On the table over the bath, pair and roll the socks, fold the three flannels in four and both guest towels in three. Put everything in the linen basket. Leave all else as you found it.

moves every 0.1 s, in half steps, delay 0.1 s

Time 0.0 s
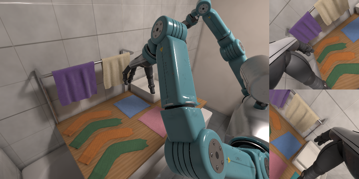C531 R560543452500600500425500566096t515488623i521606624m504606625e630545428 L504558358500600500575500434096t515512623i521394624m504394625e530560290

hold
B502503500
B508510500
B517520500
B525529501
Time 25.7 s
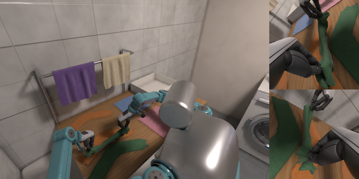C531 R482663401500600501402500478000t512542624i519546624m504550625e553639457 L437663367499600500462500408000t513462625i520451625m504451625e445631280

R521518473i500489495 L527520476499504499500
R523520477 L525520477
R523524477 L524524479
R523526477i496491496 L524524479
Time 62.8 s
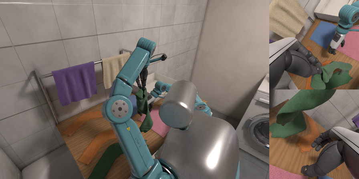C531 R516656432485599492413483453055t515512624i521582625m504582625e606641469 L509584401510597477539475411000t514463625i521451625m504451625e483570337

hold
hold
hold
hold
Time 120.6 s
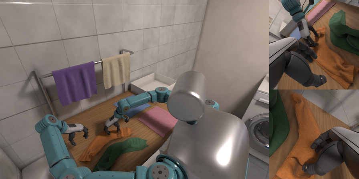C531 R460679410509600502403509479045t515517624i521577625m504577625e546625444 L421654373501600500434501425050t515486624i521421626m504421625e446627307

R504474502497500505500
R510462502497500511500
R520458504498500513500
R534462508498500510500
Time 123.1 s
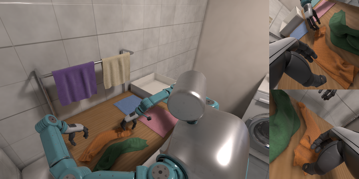C531 R487678415483599496404483479043t515518624i521575625m504576625e579631463 L421654373501600500434501425050t515486624i521421626m504421625e446627307

R493520498498500504500
R494512500
R497506500
R500504500501500501500
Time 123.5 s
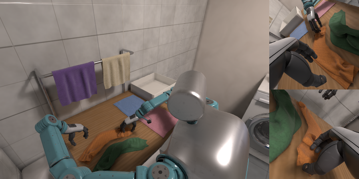C531 R485681415480598495404480479043t515518624i521575625m504576625e579634462 L421654373501600500434501425050t515486624i521421626m504421625e446627307

R500504500
R500504500500500500500t500501500
hold
R499504501
hold
Rt500504500i500498500m500497500
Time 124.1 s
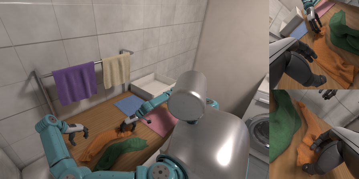C531 R485681415480598495404480479043t515518624i521575625m504575625e579634462 L421654373501600500434501425050t515486624i521421626m504421625e446627307

R497504500t500505500i500496500m500495500
R497504500500500503500t500505500i500496500
R496504498t500504500i500496500m500495500
R494504500500500503500t500504500i500496500m500496500
R494504500t500504500i500496500m500495500
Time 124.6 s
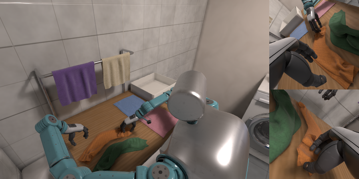C531 R485682415479598495405478479032t515522624i521570625m504569625e579634462 L421654373501600500434501425050t515486624i521421626m504421625e446627307

R494504500500500503500t500504500i500496500m500495500
R494504500498500504500t500504500i500496500m500495500
R494504500t500505500i500496500m500495500
R496504498t500505500i500496500m500495500
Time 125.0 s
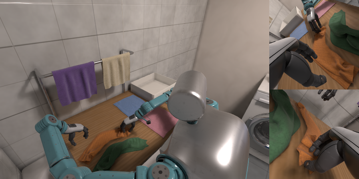C531 R483682415477597495405476479022t515527624i521565625m504563625e579635462 L421654373501600500434501425050t515486624i521421626m504421625e446627307

R496504498500500503500t500505500i500496500m500495500
R496504498t500504500i500496500m500495500
R494504500t500504500i500496500m500495500
R494502500499500501500t500504500i500496500m500495500
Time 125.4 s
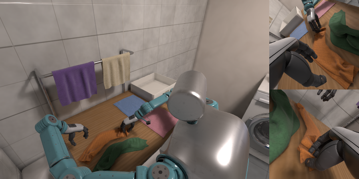C531 R483682414476597495405475479011t516533624i521560625m504557625e578636462 L421654373501600500434501425050t515486624i521421626m504421625e446627307

R496502498498500504500t499504500i500496500m500495500
R496502498t499504500i500495500m500495500
R496502498t500505500i500495500m500495500
Rt500505500i500495500m500495500
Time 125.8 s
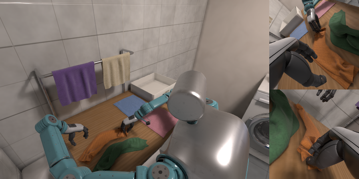C531 R482682414474596494406473479001t515537625i521555625m504551626e578637461 L421654373501600500434501425050t515486624i521421626m504421625e446627307

Rt500506499i500494499
Rt500503500i500494499
Rt500505498i500497499m501496498
Rt501510497i499495498m501495497
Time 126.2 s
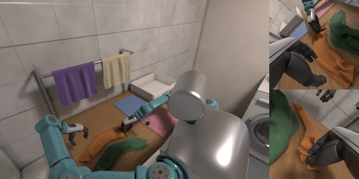C531 R481682414474596494406473479000t515537626i522552626m503550627e578637461 L421654373501600500434501425050t515486624i521421626m504421625e446627307

Rt501515496i499492497m501494497
Rt501516495i499493497m500493497
R499502501
R499500501502500493500t501516495
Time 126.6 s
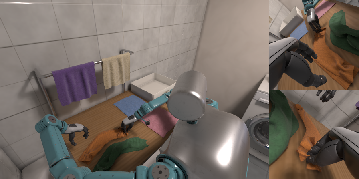C531 R481682414474596494406473479000t515537626i521550625m503548626e578637461 L421654373501600500434501425050t515486624i521421626m504421625e446627307

R496496501504500483500e473468500
R494490500506500476500i499493497
R490484498507500472500
R490486498507500469500
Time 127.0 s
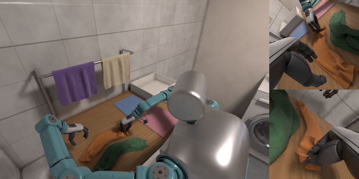C531 R481680414489599497403489479000t515537626i520550625m503548626e570629460 L421654373501600500434501425050t515486624i521421626m504421625e446627307

R489486497507500469500
R489488497506500468500
R487488498508500466500
R485488498509500468500
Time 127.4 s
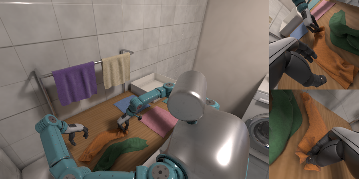C531 R479678414513599502403514479000t514537626i520550625m503548626e558622455 L421654373501600500434501425050t515486624i521421626m504421625e446627307

R482490495509500468500
R482494495508500466500
R479496495507500469500
R475498496507500472500
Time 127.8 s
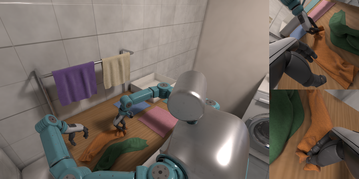C531 R476676413537593508409537480000t514537626i520550625m503548626e546618445 L421654373501600500434501425050t515486624i521421626m504421625e446627307

R473500494506500473500
R473502494505500479500i500493497
R476502494505500485500
R483502496503500492500
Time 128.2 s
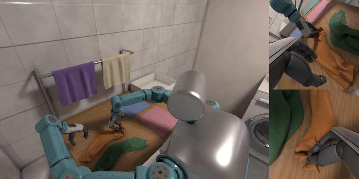C531 R471676412551585511417553481000t515537626i521550625m503548626e535618431 L421654373501600500434501425050t515486624i521421626m504421625e446627307

R490502498503500495500
hold
R499502499
hold
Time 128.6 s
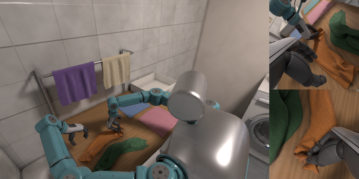C531 R470676412554584512418555482000t515537626i521550625m503548626e533618428 L421654373501600500434501425050t515486624i521421626m504421625e446627307

hold
R494500500498500507500t501516495i499494498m501496498
R490500498496500514500t501505497i500506501m501506499
R490500498496500517500t500489499i500518501m500520500
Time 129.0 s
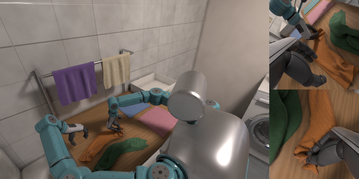C531 R469676411549586511416551481000t515537625i521551626m503549626e534618430 L421654373501600500434501425050t515486624i521421626m504421625e446627307

R490500498495500515500t500480499i500524500m500527499e513494523
R490500498495500515500t500480500i500521499m501521500
R490500498496500517500i500513499m501511500
R490500498498500515500i500505499
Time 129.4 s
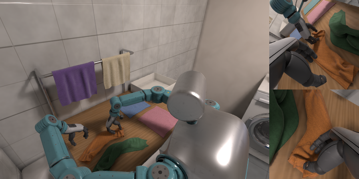C531 R466677411539592508410540480042t515518624i521576626m504575626e537618435 L421654373501600500434501425050t515486624i521421626m504421625e446627307

R490502498498500515500
R489502499495502515500
R490502498495500515500
R490502498496500517500
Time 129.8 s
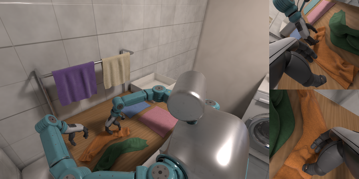C531 R464677410528596506406529479045t515517624i521577625m504576626e540619438 L421654373501600500434501425050t515486624i521421626m504421625e446627307

R492502497496500517500
R490502498495500515500
R490504498496500514500
R492504500498500515500
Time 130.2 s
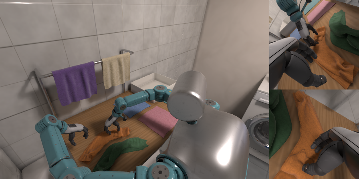C531 R461678410517599503404517479045t515517624i521577625m504576626e543621441 L421654373501600500434501425050t515486624i521421626m504421625e446627307

R493506498496500517500
R492506500496500517500
R490504498496500514500
R495502497497500508500
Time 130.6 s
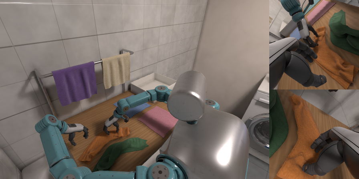C531 R459679409505600501402505478045t515517624i521577625m504576626e545623444 L421654373501600500434501425050t515486624i521421626m504421625e446627307

hold
hold
hold
R501488501501500501500t500495500i500505500m500505500
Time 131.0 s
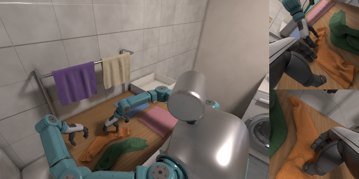C531 R459679409504600500402504479045t515517624i521577625m504576626e546624445 L421654373501600500434501425050t515486624i521421626m504421625e446627307

R504476502500500503500
R514464504500500506500
R524462506498500507500
R538468509498500507500e539482535
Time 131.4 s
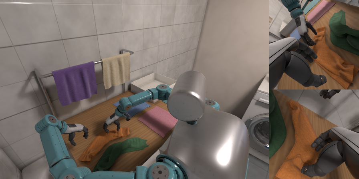C531 R461672410500600500402500478054t515512624i521582625m504581626e549621448 L421654373501600500434501425050t515486624i521421626m504421625e446627307

R548480511498500507500e549486540
R555488513497500508500e554494540
R556494512497500508500
R557500513498500507500
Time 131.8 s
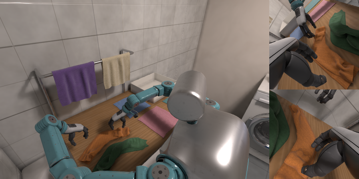C531 R472669412493600498403493479055t515512624i521582625m504581626e561619457 L421654373501600501434501425050t515486624i521421626m504421625e446627307

R555506513498500507500
R550510511498500507500
R543512509498500504500
R532510506498500504500
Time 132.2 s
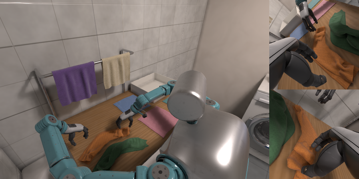C531 R483670414488599498403488479055t515512624i521582625m504581626e572622462 L421654373501600500434501425050t515486624i521421626m504421625e446627307

R521510503
R510506502
hold
hold
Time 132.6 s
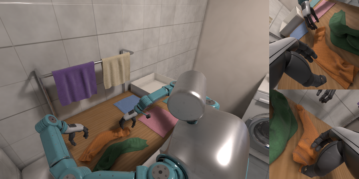C531 R485672415487599497403486479055t515512624i521582625m504581626e575623463 L421654373501600500434501425050t515486624i521421626m504421625e446627307

R499506501
R499514501499500501500
R497524500500500503500
R496532498500500503500
R493534498
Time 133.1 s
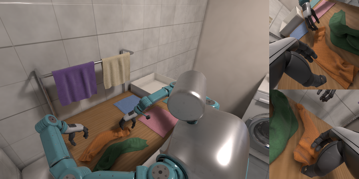C531 R485675415486599497403485479055t515512624i521582625m504581626e575626463 L421654373501600500434501425050t515486624i521421626m504421625e446627307

R493532498
R493524498
R496516498
hold
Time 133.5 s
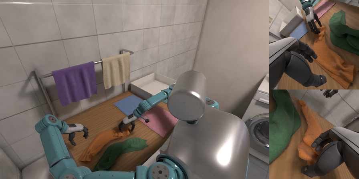C531 R484681415485599496403485479055t515512624i521582625m504581626e574630462 L421654373501600500434501425050t515486624i521421626m504421625e446627307

R500502500
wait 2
R497502500500500503500t500506500i500495500m500494499
R494502500
R493502498t500506500i500495500m500495500
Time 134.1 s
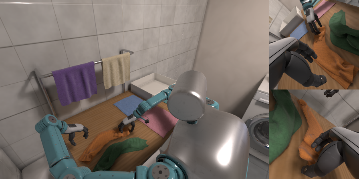C531 R483682414484599497404484479050t515514624i521579625m504578625e574630462 L421654373501600500434501425050t515486624i521421626m504421625e446627307

R493502498500500503500t500505500i500495500m500496500e497498500
R494502500i500495500m500496500
R494502500498500504500t500504500i500495500m500495500
R494502500t500504500i500496500m500495500
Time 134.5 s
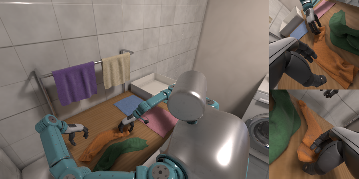C531 R482682414483599496404483479039t515519624i521573625m504572625e573630461 L421654373501600500434501425050t515486624i521421626m504421625e446627307

R494502500t500504500i500495500m500495500
R493502498500500503500t500505500i500496500m500495500
R493502498t500505500i500495500m500495500
R496502498500500503500t500505500i500495500m500495500
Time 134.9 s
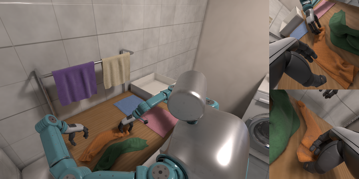C531 R480682414481598496404481479029t515523624i521567625m504566625e573631461 L421654373501600500434501425050t515486624i521421626m504421625e446627307

R496502498t500505500i500495500m500495500
R493502498498500504500t500505500i500495500m500495500
R493502498t500505500i500495500m500495500
R494502500t500505500i500495500m500495500
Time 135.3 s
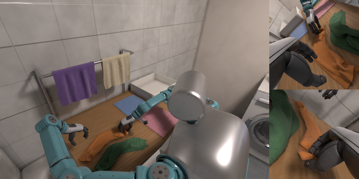C531 R479682414479598495405479479017t515529625i521561625m504560625e573632461 L421654373501600500434501425050t515486624i521421626m504421625e446627307

R493502498500500503500t500505500i500495500m500495500
R493502498t500505500i500495500m500495500
R494500500500500503500t500505500i500495500m500495500
R494500500t500505500i500494500m500495500
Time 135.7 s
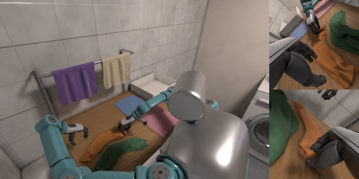C531 R478682413478597495405478479005t515535625i521555626m504553625e572632460 L421654373501600500434501425050t515486624i521421626m504421625e446627307

R494500500500500503500t500506500i500494500m500495500
Rt500507499i500493498m500495499
R500502500t500505499i500496499m500498499
Rt501510497i499493498m500496498
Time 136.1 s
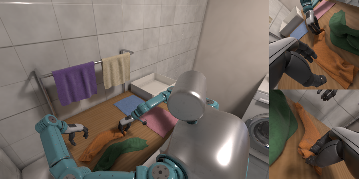C531 R477682413477597495405476479000t515536626i522551626m504550627e572633460 L421654373501600500434501425050t515486624i521421626m504421625e446627307

Rt501514496i498491497m500495498
R499502499499500499500t501516495i498490496m501494497
R496496498500500494500i499490496
R493488498502500487500
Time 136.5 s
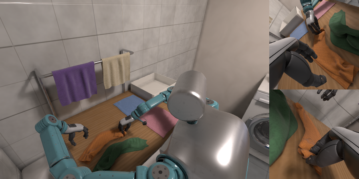C531 R477682413478597495405477479000t515536626i520550625m504550626e571632460 L421654373501600500434501425050t515486624i521421626m504421625e446627307

R489480499505500479500
R485478498506500473500m500494497
R480478496507500469500
R479480495507500469500
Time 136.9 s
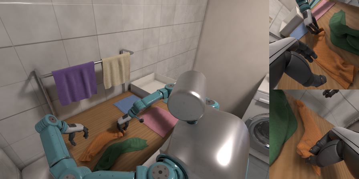C531 R475678413494600498403494479000t515535626i521549625m504550626e561623457 L421654373501600500434501425050t515486624i521421626m504421625e446627307

R478482493507500469500
R476486494507500469500
R473488494509500468500
R471492494507500469500
